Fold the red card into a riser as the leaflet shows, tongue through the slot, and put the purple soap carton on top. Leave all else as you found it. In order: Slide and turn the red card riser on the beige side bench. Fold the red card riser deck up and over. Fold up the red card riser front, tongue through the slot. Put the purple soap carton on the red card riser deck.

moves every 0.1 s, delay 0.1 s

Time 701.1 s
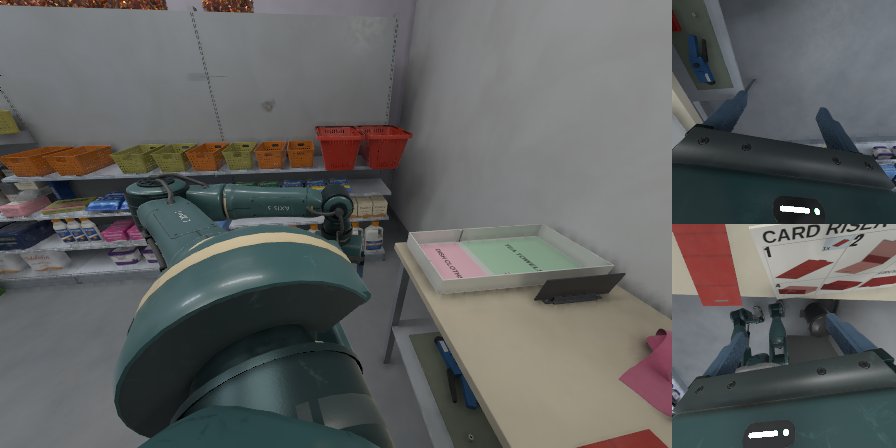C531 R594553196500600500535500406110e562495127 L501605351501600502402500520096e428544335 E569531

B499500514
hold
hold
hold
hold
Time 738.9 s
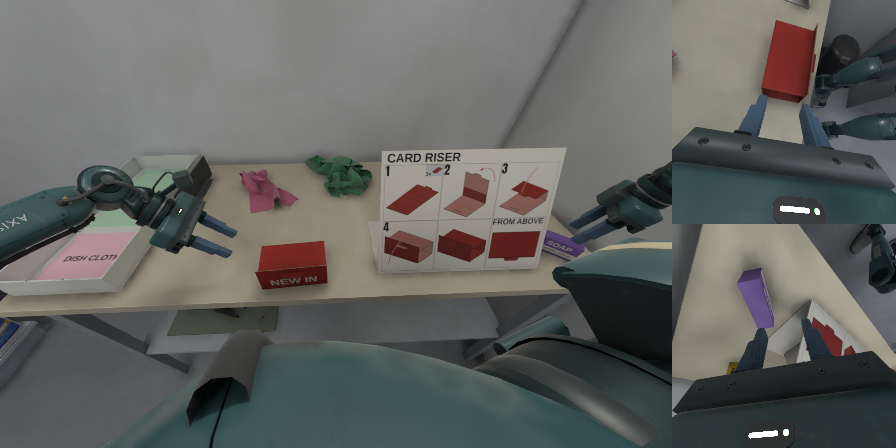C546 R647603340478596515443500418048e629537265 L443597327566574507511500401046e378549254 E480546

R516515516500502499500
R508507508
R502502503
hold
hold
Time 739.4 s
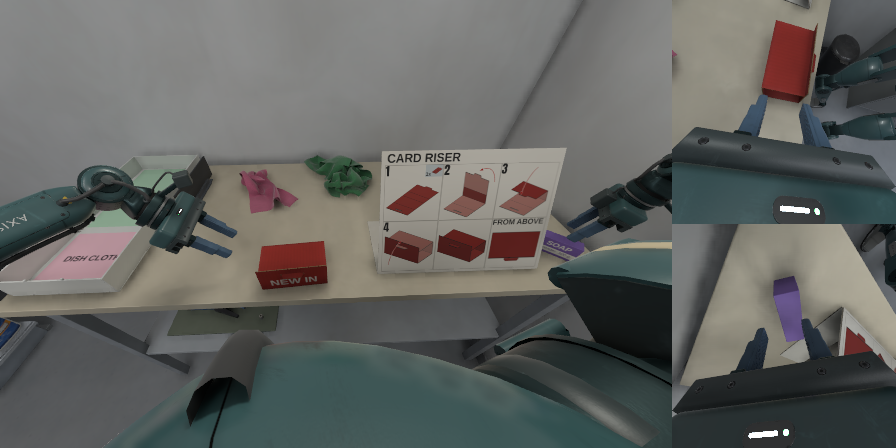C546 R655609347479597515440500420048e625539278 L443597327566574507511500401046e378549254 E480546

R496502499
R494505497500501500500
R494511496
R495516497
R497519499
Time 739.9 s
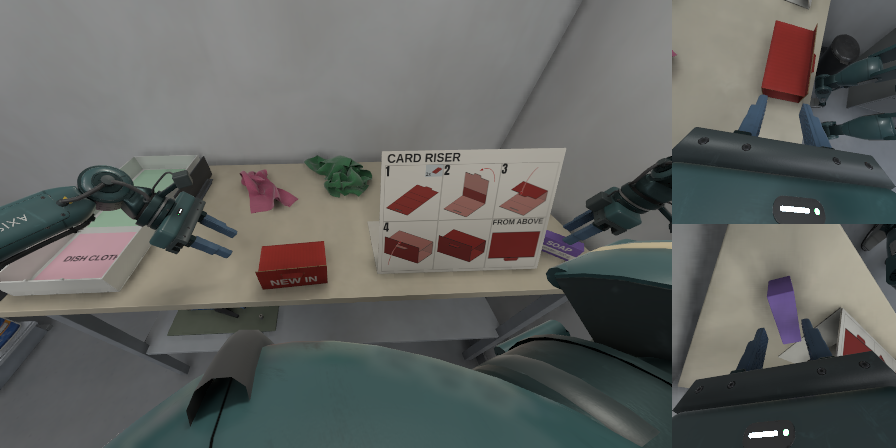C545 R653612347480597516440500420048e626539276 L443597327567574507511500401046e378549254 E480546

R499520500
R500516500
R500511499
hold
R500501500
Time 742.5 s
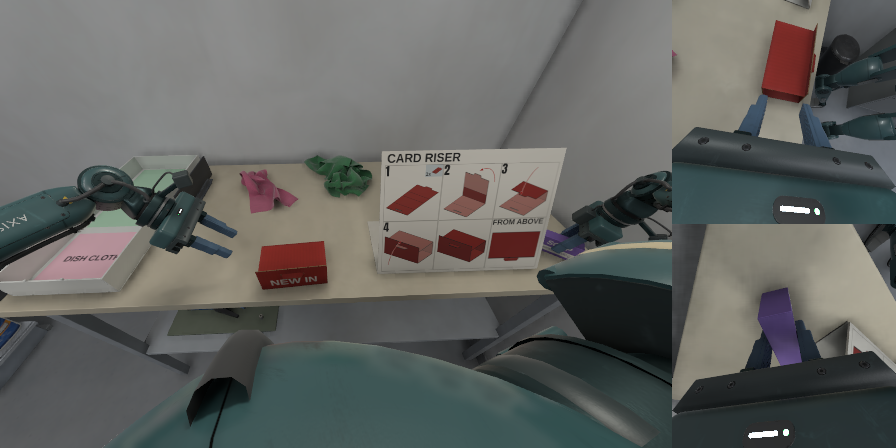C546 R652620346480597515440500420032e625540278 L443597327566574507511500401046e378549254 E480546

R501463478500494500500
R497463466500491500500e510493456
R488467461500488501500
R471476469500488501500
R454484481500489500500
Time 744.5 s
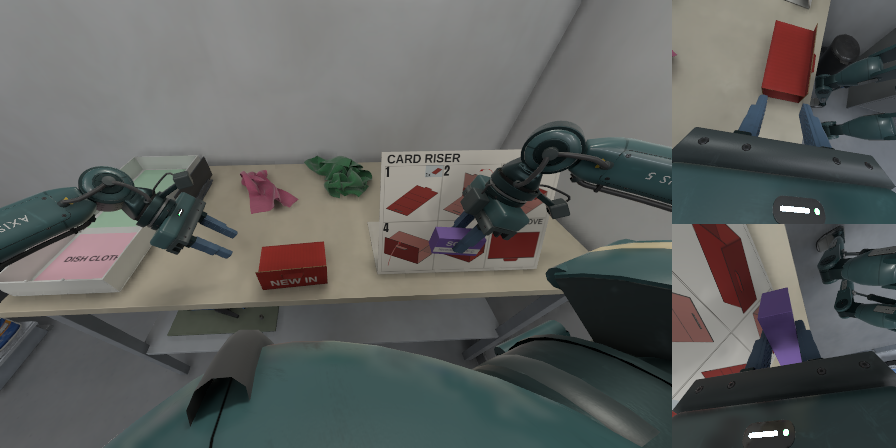C546 R559590323475597502493500400032e627536271 L443597327566574507511500401046e378549254 E480546

R443499499500495501500
R443500500500495501500
R444501500500495501500e463510553
R444502502500496501500e458506550
R444504504500496501500
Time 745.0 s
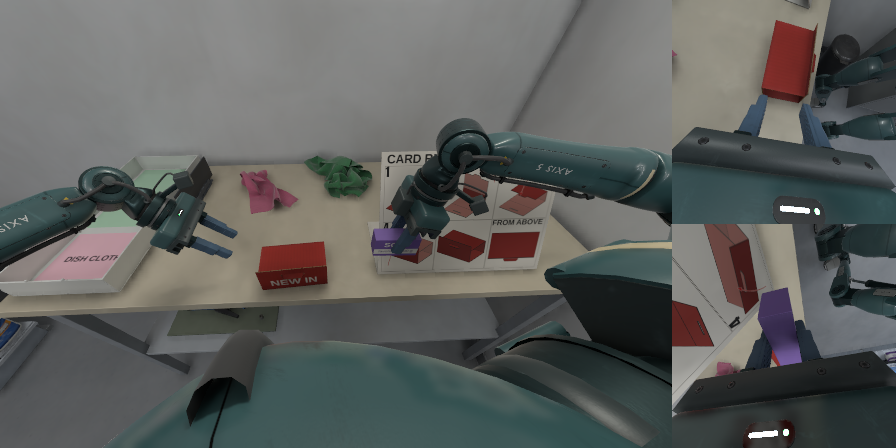C546 R527590323475597499503500400032e613542301 L443597327566574507511500401046e378549254 E480546

R445507506500497500500
R445509508500498500500
R446512510500498501500
R447514511500498501500
R450513512
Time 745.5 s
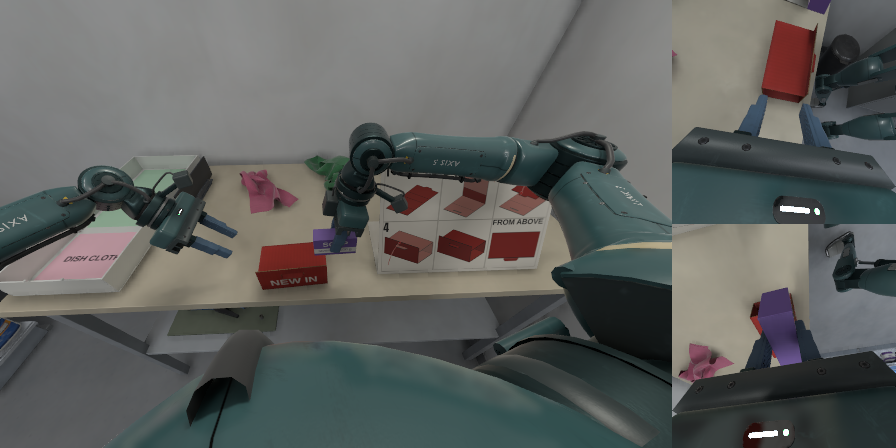C546 R496594327475597498508500400032e585547322 L443597327566574507511500401046e378549254 E480546

R455512511501499501500
R466509509
R477506506500499500500
R489503503
R497501501
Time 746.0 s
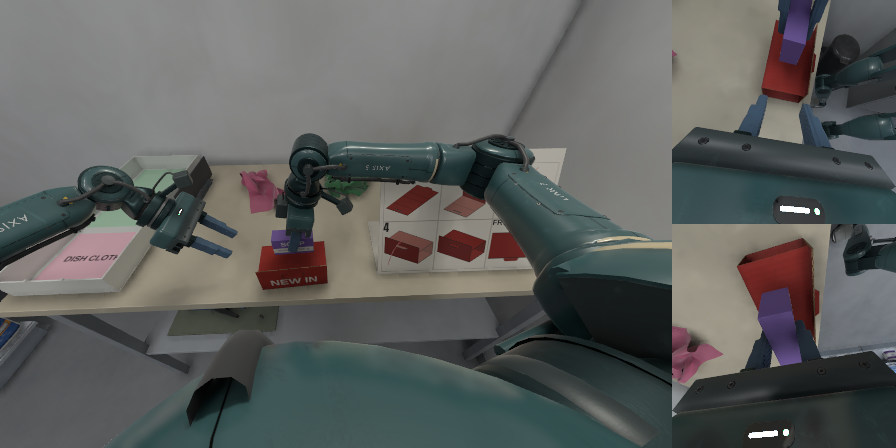C546 R475600332475597497510500401032e563550328 L443597327566574507511500401046e378549254 E480546

hold
hold
hold
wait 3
R501508500
R501517500
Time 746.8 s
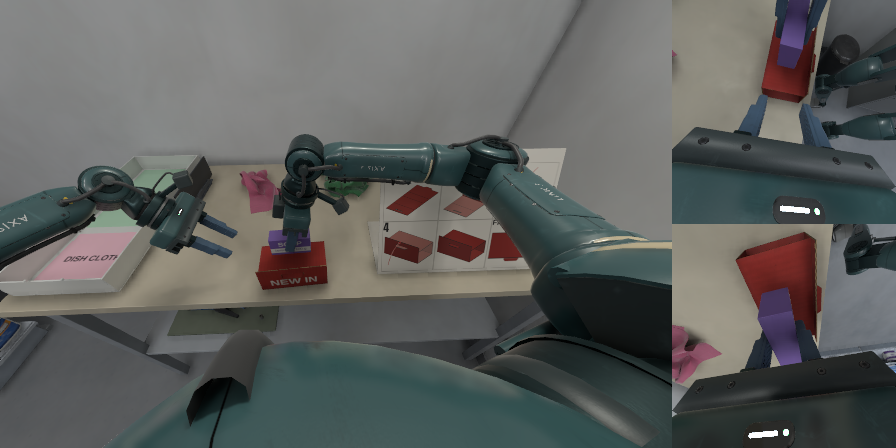C546 R474600332475597497510500401032e563551329 L443597327566574507511500401046e378549254 E480546

R500518500
R500515500
R500509499e500500500
hold
hold
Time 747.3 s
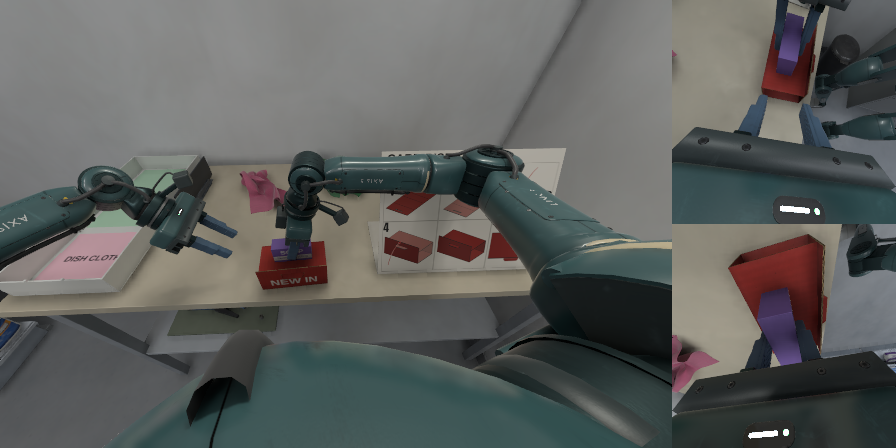C545 R474607332474597498510500401032e563554328 L443597327566574507511500401046e378549254 E480546

R500503500500500500526
hold
R500502500
hold
hold
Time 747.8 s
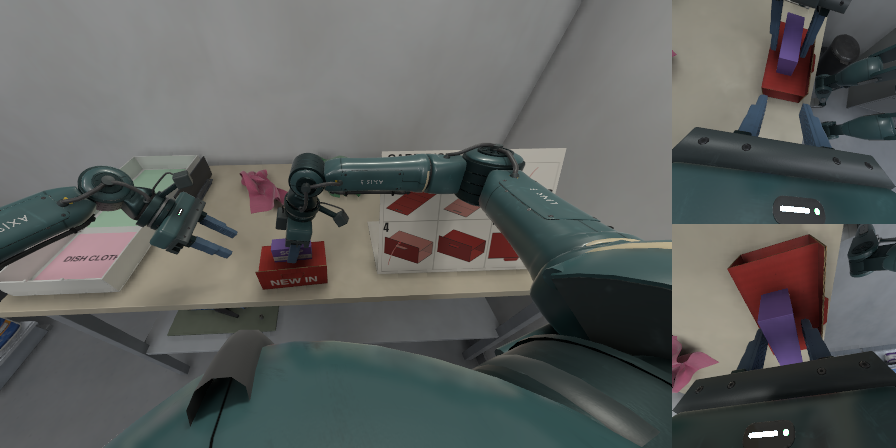C546 R474608332474597498510501401051e563553328 L443597327566574507511500401046e378549254 E480546

hold
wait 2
R501498500
R502490500
R502480501
R503469501
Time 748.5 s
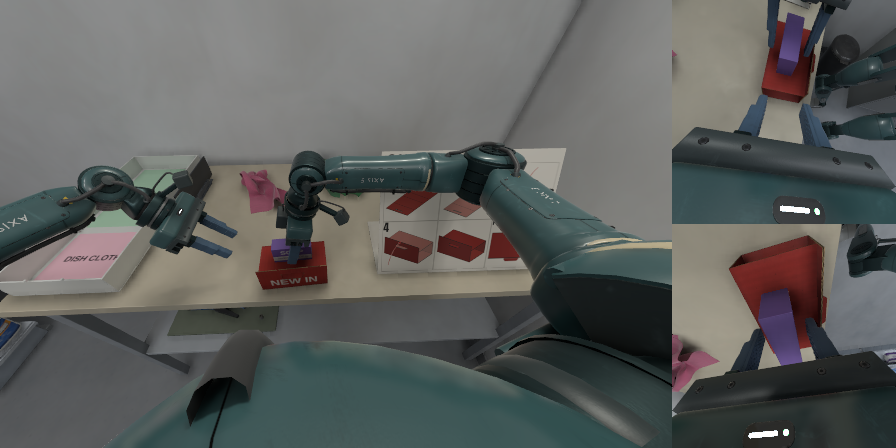C546 R474606332474597498510501401058e563552328 L443597327566574507511500401046e378549254 E480546

R504461501
R503465500
R501476500
R500488500
hold
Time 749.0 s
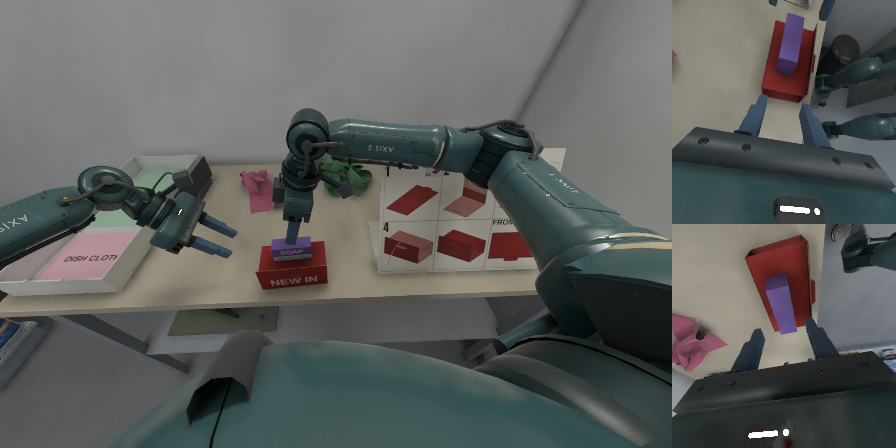C545 R476589332474597498510501401058e565545329 L443597327567574507511500401046e378549254 E480546

R500500500
hold
hold
hold
hold
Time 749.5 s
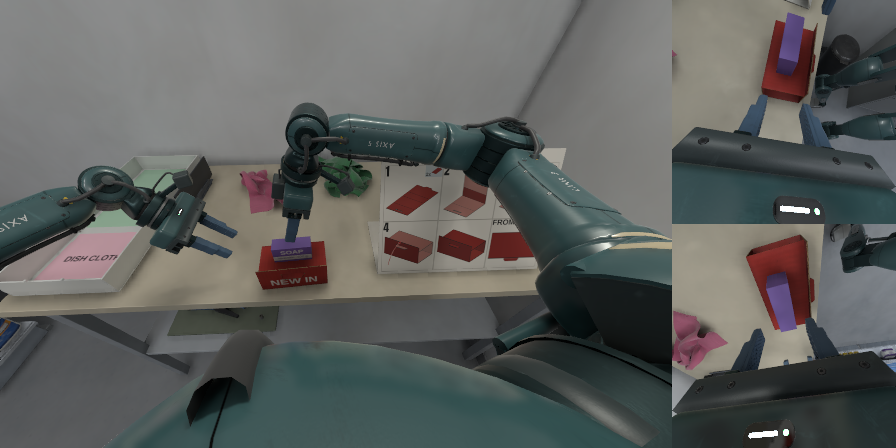C546 R476588332474597498510500401058e564544329 L443597327566574507511500401046e378549254 E480546

hold
hold
hold
hold
hold
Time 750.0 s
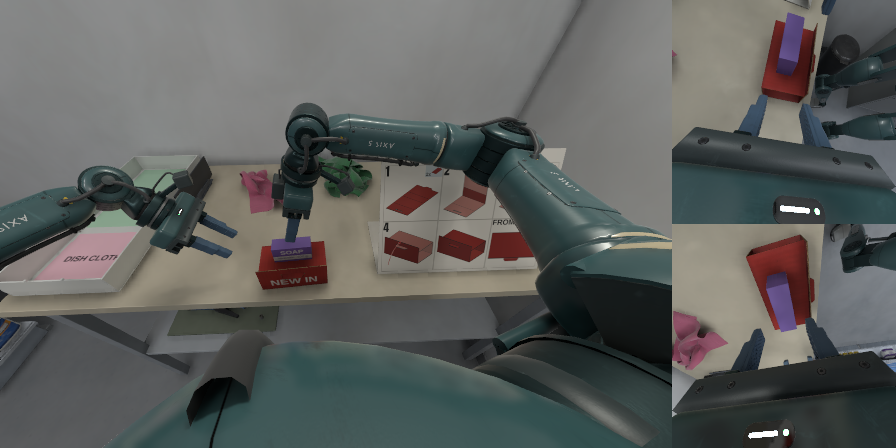C546 R476588332474597498510500401058e564544329 L443597327566574507511500401046e378549254 E480546

done
